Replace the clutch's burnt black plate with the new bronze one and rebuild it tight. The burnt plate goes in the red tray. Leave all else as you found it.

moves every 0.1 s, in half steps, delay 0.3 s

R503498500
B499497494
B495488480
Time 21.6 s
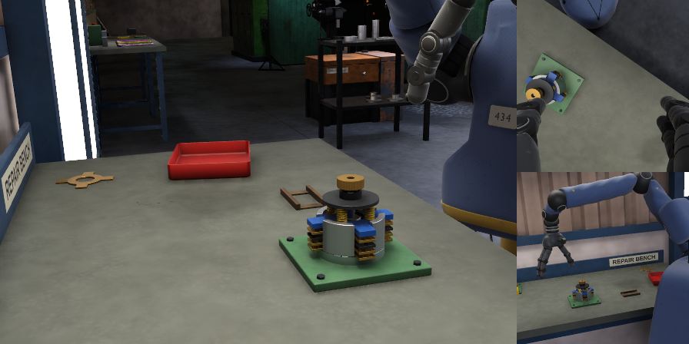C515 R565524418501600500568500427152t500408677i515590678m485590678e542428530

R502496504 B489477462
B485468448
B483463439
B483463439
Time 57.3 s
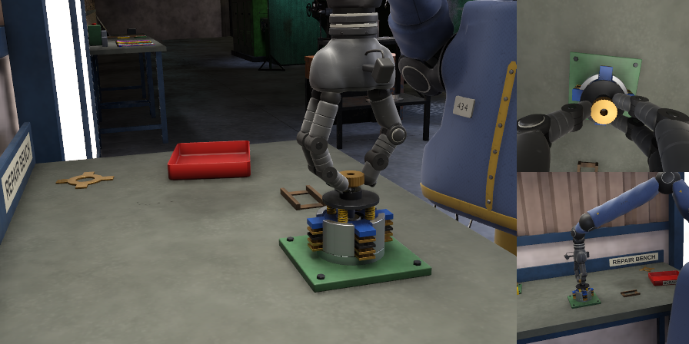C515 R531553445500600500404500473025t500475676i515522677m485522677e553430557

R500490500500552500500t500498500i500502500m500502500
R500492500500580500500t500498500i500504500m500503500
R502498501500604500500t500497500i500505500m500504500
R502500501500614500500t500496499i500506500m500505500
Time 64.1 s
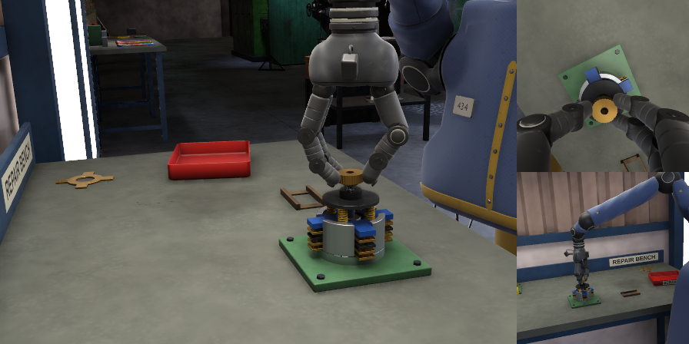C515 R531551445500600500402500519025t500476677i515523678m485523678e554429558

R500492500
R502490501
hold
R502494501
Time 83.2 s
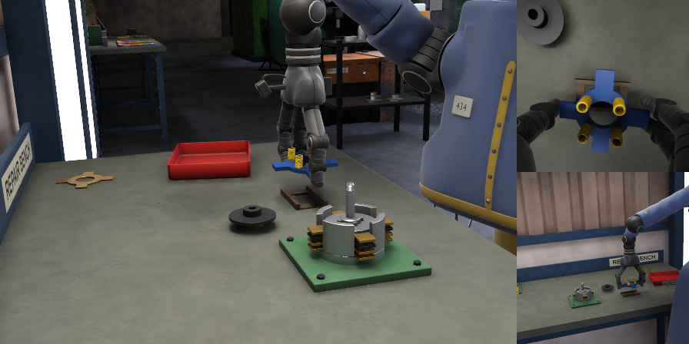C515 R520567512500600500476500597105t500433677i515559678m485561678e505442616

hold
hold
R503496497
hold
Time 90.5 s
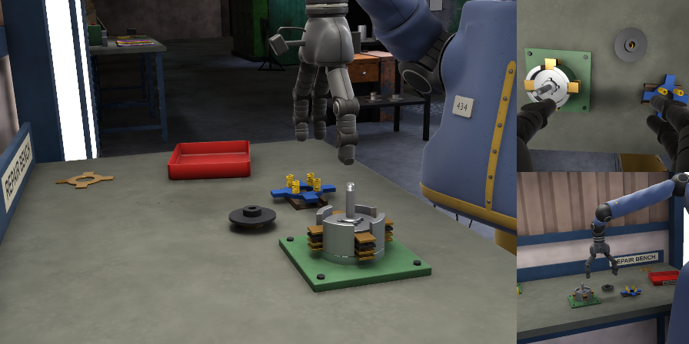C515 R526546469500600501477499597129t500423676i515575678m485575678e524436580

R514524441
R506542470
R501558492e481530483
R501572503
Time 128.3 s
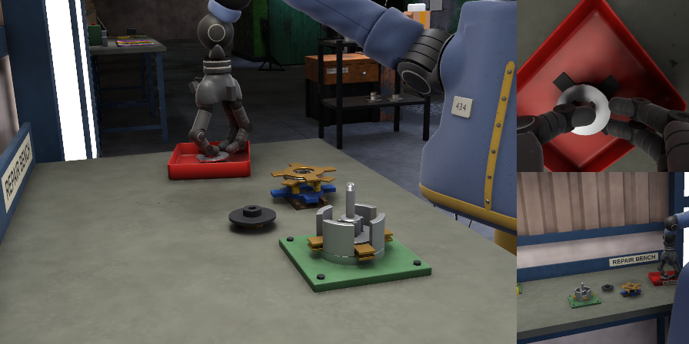C515 R478575578500600500571500571014t500480659i515516660m485516660e498466683

R559460419500492500500e499464435
R566474413500492500500e496470427
R568484409500490500500e493474422
R570490410500490500500e492478419
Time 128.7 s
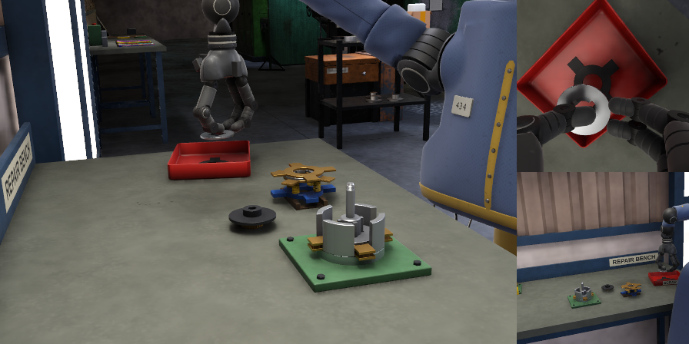C515 R483562572500600500569500572014t500480659i515516660m485516660e501457678

R570494410498490499500e491482416
R570496410498490499500e493484417
R568498407498492499500e494488413
R568500407498492499500i500495498e498490410
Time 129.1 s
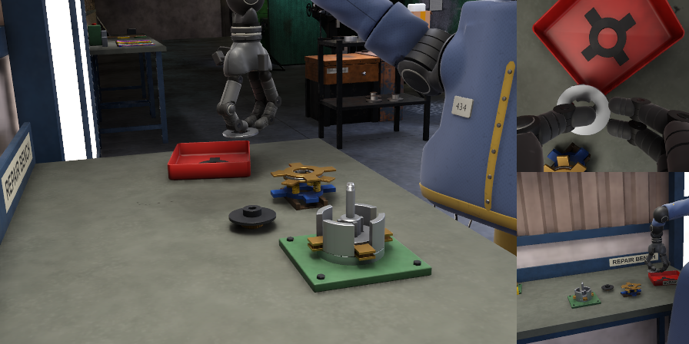C515 R498559551499600501564500577014t500480659i515516660m485516660e500449656

R568504409498490499500e498494410
R565508414498490499500e499496413
R555512430498492499500e498502426
R541518448e495508444
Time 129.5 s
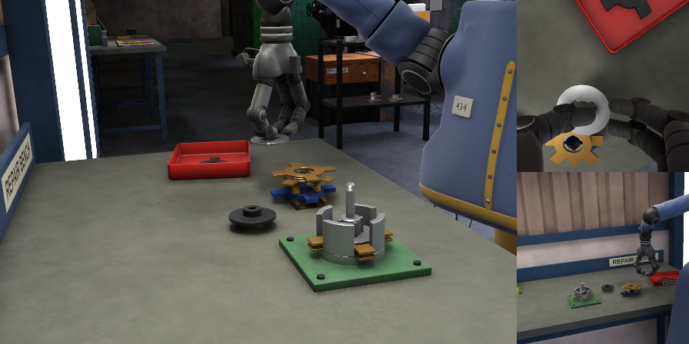C515 R512559532499600501559500581014t500480659i515516660m485516660e501445635

R523524470498498499500
R509524489
R502514501
hold
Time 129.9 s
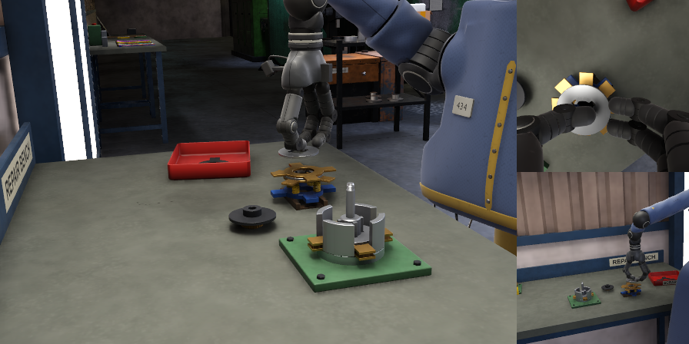C515 R522563518499600501555500584014t500480659i515516660m485516660e501445622

hold
hold
R504504500
R504512500500498500500
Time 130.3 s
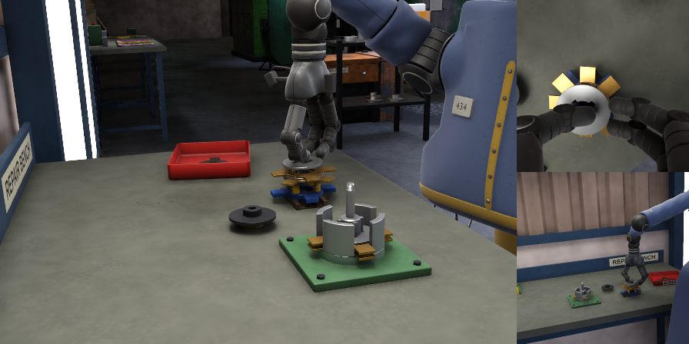C515 R522566518500600500555500584014t500480659i515516660m485516660e500447622

R504514500
R503512499
hold
hold
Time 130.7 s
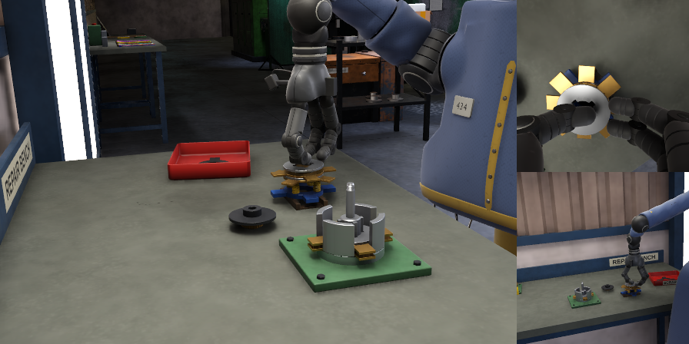C515 R523568518500600500554500584014t500480659i515516660m485516660e499448621

hold
R503498499t500504498i500497499m500497499
Rt500500499i500499500m500499500
Rt500498500i500502500m500502500
Rt500497500i500503500m500503500
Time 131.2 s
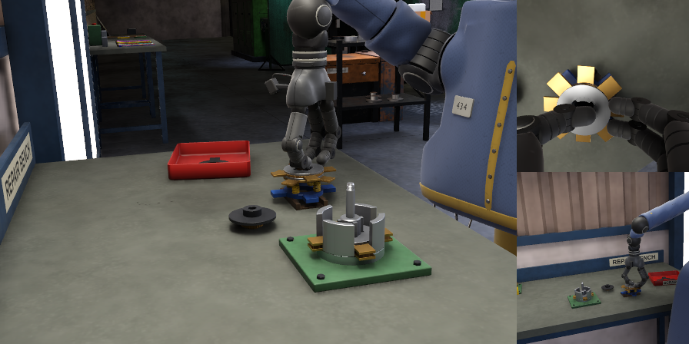C515 R523569518500600500554500584014t500480659i515516661m485516660e498449621

Rt500496500i500506500m500505500
Ri500506500m500505500
hold
hold
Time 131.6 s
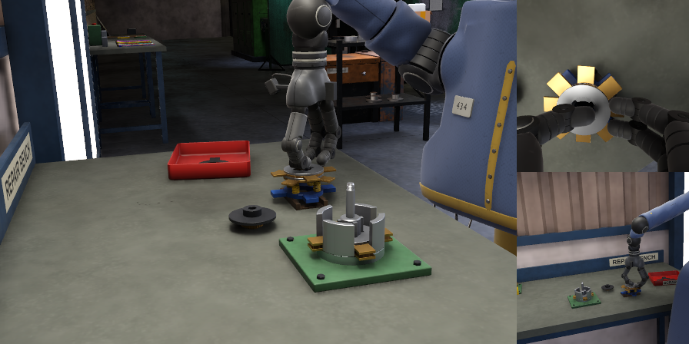C515 R523569518500600500554500584018t500478659i515518661m485518661e498449621

Ri500500499
hold
R503492499
R504482500t500501500
R503464499500496500500
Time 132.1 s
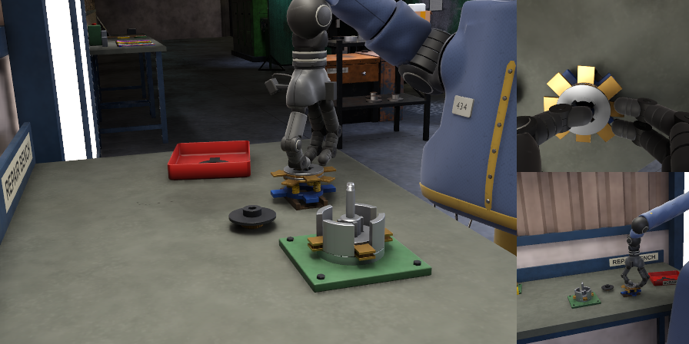C515 R523569518500600500554500584025t500475659i515523660m485522661e498449621

R502446496500488500500e521474513
R497444490500466500500e527468509
R493458484502434501500e527470498
R489476480502418501500e522478489
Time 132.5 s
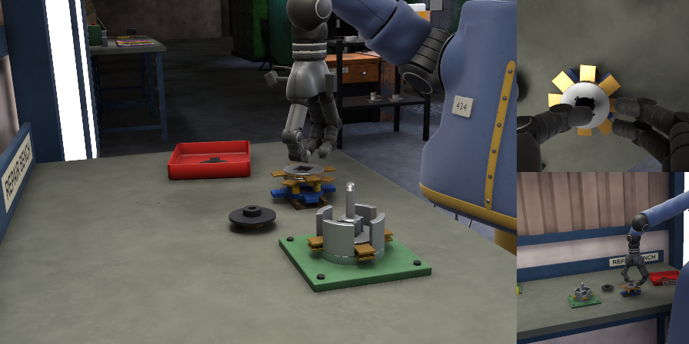C515 R523564518500600500552500585024t500476659i515522660m485522661e499447622

R489494480502418501500e514486486
R492506484500432500500e507494488
R496514490499454502500
R498512495499476502500
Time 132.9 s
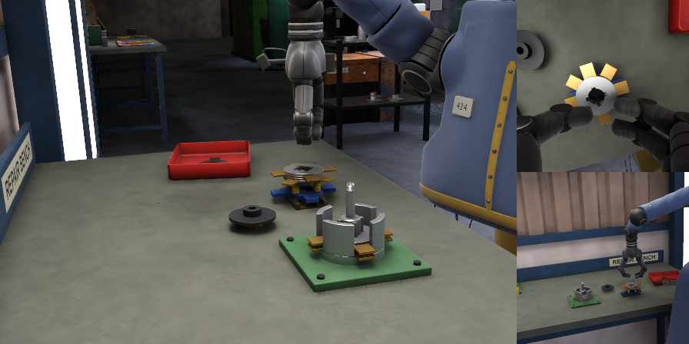C515 R520557515500600500508500600024t500476659i515522660m485522661e505441622

hold
R503500499500498500500
hold
hold
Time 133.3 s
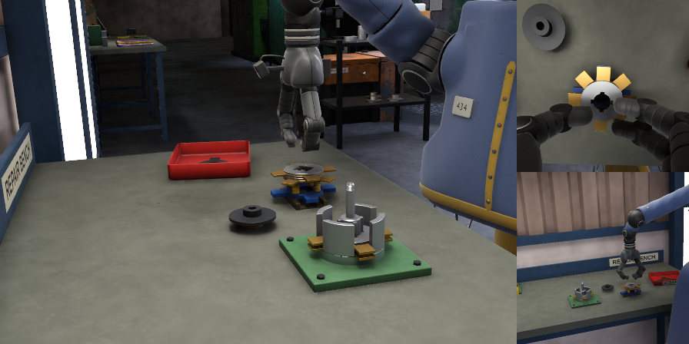C515 R519559513500600500479500598024t500476659i515522660m485522661e506440619

Rt500498502i500502502m500502501
Rt500487511i500515512m500515511
Rt500464520i500539520m500539520
Rt500447517i500552517m500552517
Rt500448506i500546506m500546506
Rt500468498
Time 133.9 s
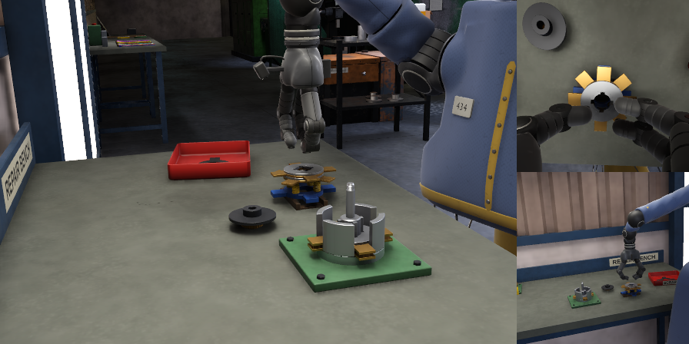C515 R519560513500600500478500598031t500473662i515526664m485526664e506440619

Rt500484497i500517497m500517497
Ri500509498
hold
R503502499t500508500i500491500m500491500
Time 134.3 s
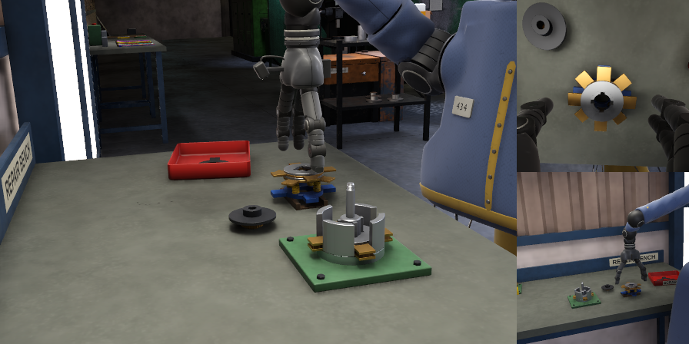C515 R519560513500600500478500598145t500414678i515581680m485581680e506440619

R503512497t500512500i500488500m500488500
R503522497t500510499i500489499m500489499
R503530499t500504500i500501500m500502500
R503530499t500502501i500499501m500499501
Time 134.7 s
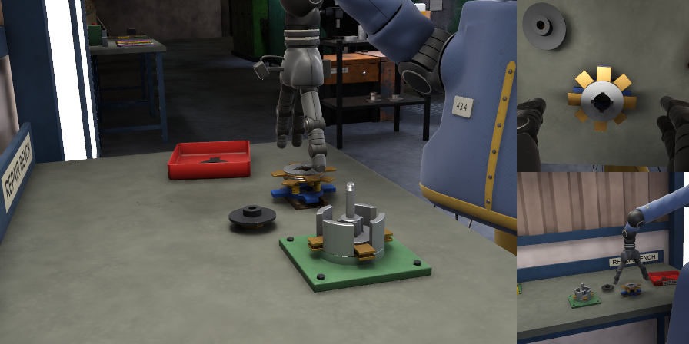C515 R519560513500600500478500598149t500413678i515584679m485585679e506440618

R503526499t500500499i500497500m500496500
R503518499t500502499i500496499m500496499
Rt500503499i500497499m500497499
Rt500503500i500499500m500499500
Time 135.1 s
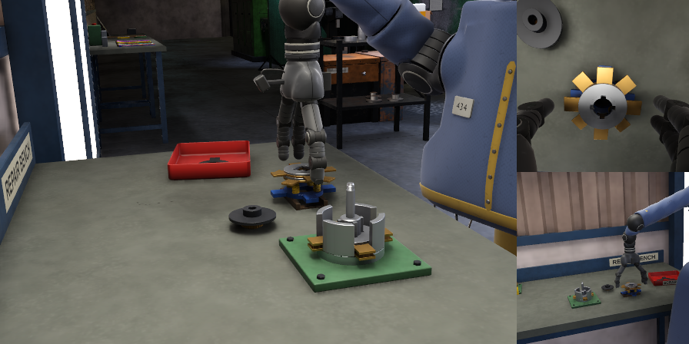C515 R519567513500600500478500598137t500420678i515579679m485580679e503444616

Rt500508501i500495501m500495501
Rt500499500i500499500m500499500
Rt500500499i500498500m500498500
Rt500506499i500491499m500491499
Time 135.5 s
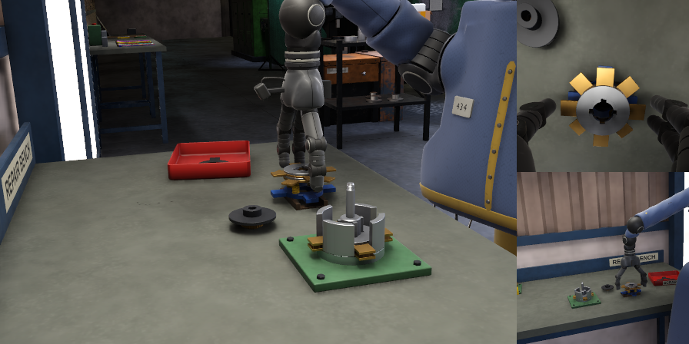C515 R519568513500600500478500598130t500423677i515575678m485576678e503444616

Rt500511500i500489500m500489500
Rt500510500i500488500m500489500
Rt500503500i500499500m500499500
Rt500499501i500497501m500498501
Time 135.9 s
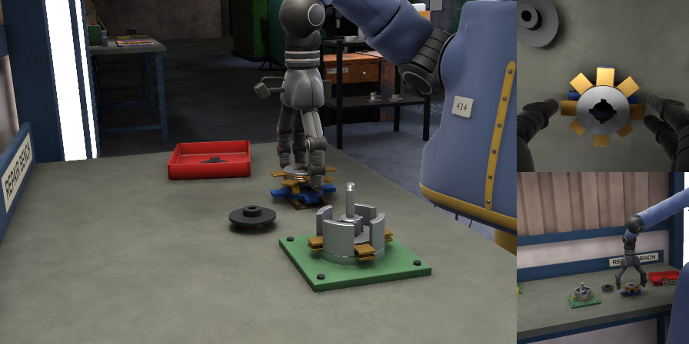C515 R519568513500600500478500598117t500429676i515568678m485568678e503444616

Rt500503502i500495501m500495501
Rt500507502i500492501m500492501
Rm500494500
Rt500509500i500491500m500492500
R503496499t500509500
R503494499
R503490499
R503484499
R502482501
